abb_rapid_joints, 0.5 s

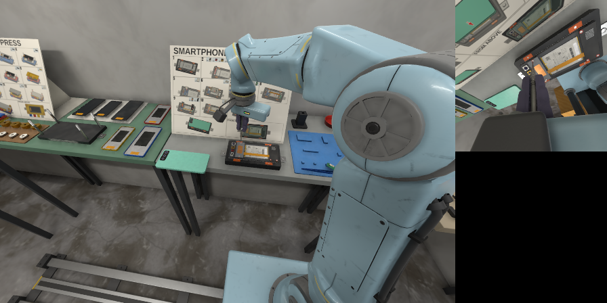R joints -22 12 9 93 -29 89 27, 449 214 99, 1 -1 -100, -37 -93 0, 7. Torso joints 258. Base. Head 8 46. Camera 19 196 427, 69 10 -72, 14 -99 0
MoveAbsJ [-21.6,12.0,9.2,93.3,-28.7,88.9,26.6], vmax, fine, tool0;
g_MoveTo 7.0;
Set_torso [258.0];
Set_base [0.0,0.0,0.0];
Set_head [8.1,46.0];

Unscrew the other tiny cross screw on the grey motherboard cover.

MoveAbsJ [-15.8,11.8,16.3,94.8,-29.5,87.4,-29.4], vmax, fine, tool0;
g_MoveTo 0.0;
Set_base [0.0,-0.1,0.0];
